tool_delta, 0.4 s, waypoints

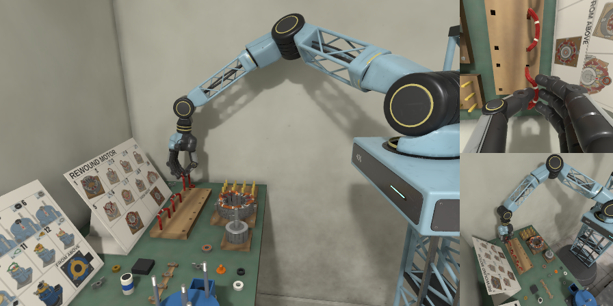R -218 410 1068, -14 99 3, -98 -14 16, 4, tips 0 -14 176, 30 6 177, 0 13 178, -30 8 177. Base. Camera 1292, -1 30 95, 100 4 0

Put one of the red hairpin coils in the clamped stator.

R549437458500502489496t500511496i500495498m500492497r500498499 B500500500
